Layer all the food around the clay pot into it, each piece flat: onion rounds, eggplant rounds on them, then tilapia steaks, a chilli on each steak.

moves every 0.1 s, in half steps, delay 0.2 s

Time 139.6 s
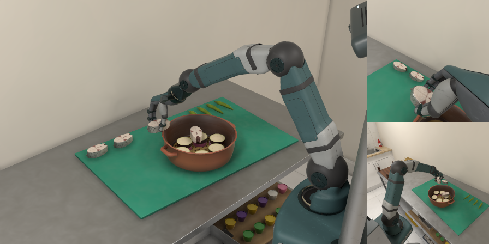C532 R474737623479597487445499583039t515513625i521566626m504566626e566647559

R613512476500512498500
R607522478498512498500
R591528483498512498500
R570530486500508498500
R548524492500506498500
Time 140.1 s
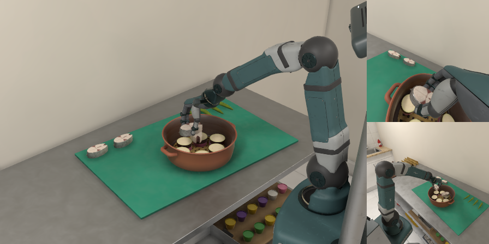C532 R502738617478597489453500588039t515513625i521566626m504566626e583640548

R528516497
R514508500
hold
hold
hold
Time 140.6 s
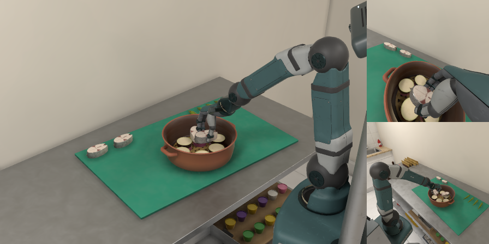C532 R513743615478597490457500590039t515513625i521566626m504566626e588639545

R500518500
R500536500
R500550500
R500548500
R500542500
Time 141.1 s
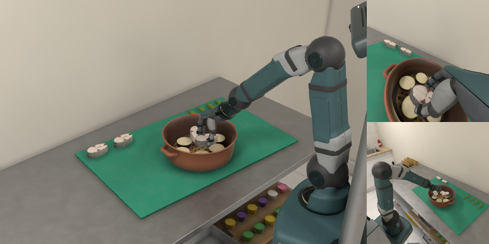C532 R513748615478597490457500590039t515513625i521566626m504566626e586639546

R500534500
R500522500
R500512500
hold
hold
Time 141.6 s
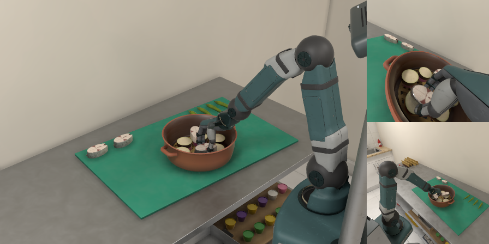C532 R513756615478597490457500590039t515513625i521566626m504566626e581641552

hold
Rt501507499i500497499m500499499
R500496500t501502500i500506500m500507500
R500490500t500496500i500516500m500515500
R500482500t500494500i500518500m500517500
R500472500
R496460502
